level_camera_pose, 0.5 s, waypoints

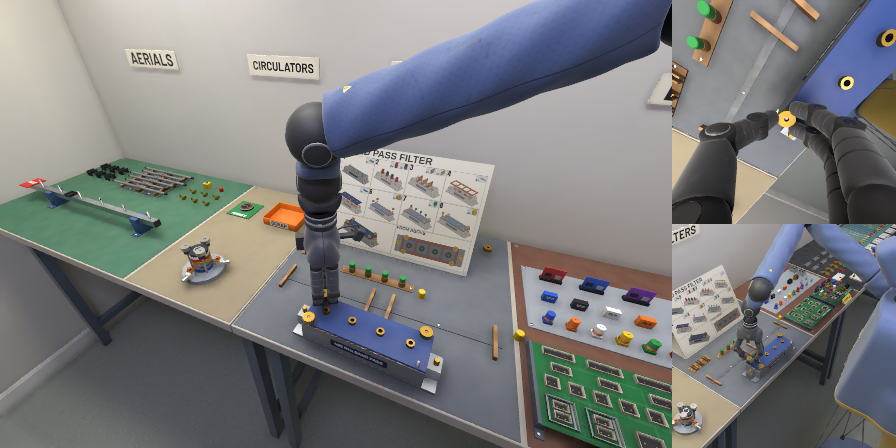R -28 490 456, 0 100 0, 13 0 -99, 12, tips 0 -18 176, 15 16 178, -15 17 177. Camera 577, 0 57 82, 100 0 0
R493622364500600500513500401012t500500500i500500500m500500500

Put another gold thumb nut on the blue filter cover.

R494623364501600501425501434000t500512496i500492497m500490496
